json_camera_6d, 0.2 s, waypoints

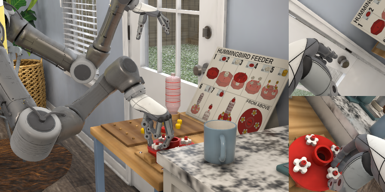R 38 137 1262, 1 97 25, 84 12 -53, 25, tips 15 29 134, 25 70 135, 6 70 136, -11 47 60. L 35 -255 1777, 13 84 52, -96 23 -13, 104, tips 9 10 133, 25 -112 135, 6 -113 135, -11 -113 131. Base. Camera 508, -1 -97 -25
{"right": {"position": [0.038, 0.137, 1.262], "rotation": [0.541, -0.217, 0.813, 0.841, 0.124, -0.527], "gripper": 0.025, "thumb": [0.015, 0.029, 0.134], "index": [0.025, 0.070, 0.135], "middle": [0.006, 0.070, 0.136], "ring": [-0.011, 0.047, 0.060]}, "left": {"position": [0.035, -0.255, 1.777], "rotation": [0.232, 0.489, -0.841, -0.964, 0.232, -0.131], "gripper": 0.104, "thumb": [0.009, 0.010, 0.133], "index": [0.025, -0.112, 0.135], "middle": [0.006, -0.113, 0.135], "ring": [-0.011, -0.113, 0.131]}, "base": [0.000, 0.000, 0.000]}

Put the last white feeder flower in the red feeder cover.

{"right": {"position": [0.038, 0.140, 1.263], "rotation": [0.541, -0.218, 0.812, 0.841, 0.123, -0.527], "gripper": 0.011, "thumb": [0.013, 0.041, 0.131], "index": [0.025, 0.064, 0.134], "middle": [0.006, 0.063, 0.134], "ring": [-0.011, 0.046, 0.061]}, "left": {"position": [0.035, -0.255, 1.777], "rotation": [0.232, 0.488, -0.841, -0.964, 0.232, -0.131], "gripper": 0.104, "thumb": [0.009, 0.010, 0.133], "index": [0.025, -0.112, 0.135], "middle": [0.006, -0.113, 0.135], "ring": [-0.011, -0.113, 0.131]}, "base": [0.000, 0.000, 0.000]}
